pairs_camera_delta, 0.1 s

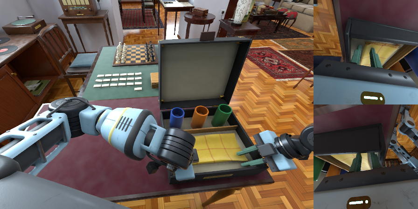R 307 192 478, -49 53 69, 10 82 -56, 26. L 98 203 468, 26 51 82, -10 -83 55, 26. Base. Head 15 46. Camera 1327, 0 -70 -72

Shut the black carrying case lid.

R: position x=-1 y=+0 z=+0 rotation rx=-0.1 ry=+0.0 rz=+0.0 | L: position x=+0 y=+0 z=+0 rotation rx=-0.1 ry=+0.0 rz=+0.1 | base forward=+0 left=+0 turn_left=+0.0
